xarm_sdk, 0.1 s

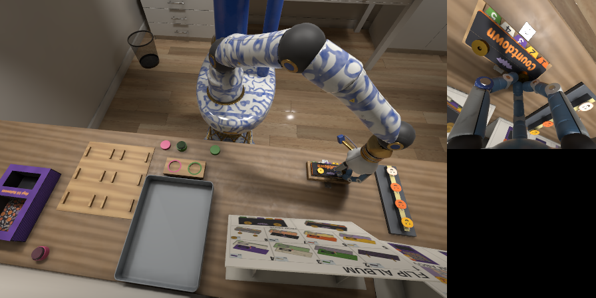R 364 463 53, 1 0 -100, -17 99 0, 9, tips 0 -15 146, -3 12 140, -10 -2 143. Base. Camera 682 81 746, -47 -8 -88, -12 99 -2
arm.set_servo_cartesian([364.3, 462.8, 53.5, -179.7, 0.5, -170.2])
arm.set_gripper_position(52)
arm.move_thumb(0.0, -14.9, 145.8)
arm.move_index(-3.3, 11.8, 140.3)
arm.move_middle(-9.7, -2.0, 143.0)
base.move(0.0, 0.0, 0.0)

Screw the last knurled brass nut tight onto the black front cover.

arm.set_servo_cartesian([360.6, 462.6, 51.8, -179.7, 0.1, -169.8])
arm.set_gripper_position(54)
arm.move_thumb(0.0, -16.1, 145.9)
arm.move_index(-2.0, 12.3, 140.8)
arm.move_middle(-10.7, -2.0, 143.0)
base.move(0.0, 0.1, 0.0)
